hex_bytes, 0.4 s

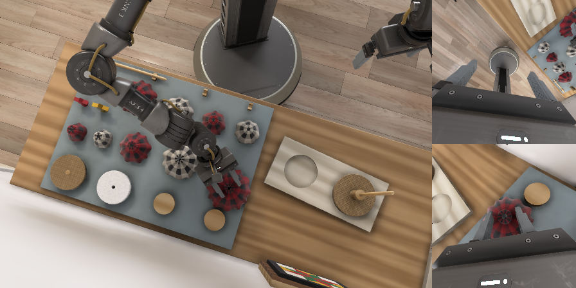R 40 1119 47, 40 71 -58, -82 0 -57, 48. L 363 773 312, 0 100 0, -97 0 -23, 110. Base. Camera 1182, 0 99 16, 100 0 0

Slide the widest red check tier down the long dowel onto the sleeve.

8027FF7FC7F68157F4C10800800800800800800000800800800
